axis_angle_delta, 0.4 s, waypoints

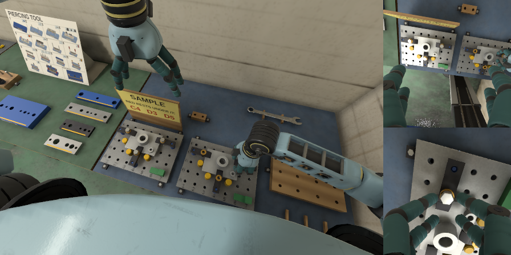R 314 -145 78, 1 -1 -100, -99 -11 0, 25, tips 18 -20 131, 19 21 131, -19 20 131, -19 -20 131. L 362 143 396, 0 0 -100, 0 -100 0, 112, tips 19 66 131, 19 -66 131, -19 -66 131, -19 66 131. Base. Camera 118 10 653, 48 7 -87, 15 -99 0

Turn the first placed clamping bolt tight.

right position: -1.3 -1.0 0.1; rotation: 0.00 0.01 1.00 55.7; thumb: 0.0 0.0 0.0; index: 0.0 0.0 0.0; middle: 0.0 0.0 0.0; ring: 0.0 0.0 0.0
left position: 0.0 0.0 0.0
base: 0.0 0.0 0.0
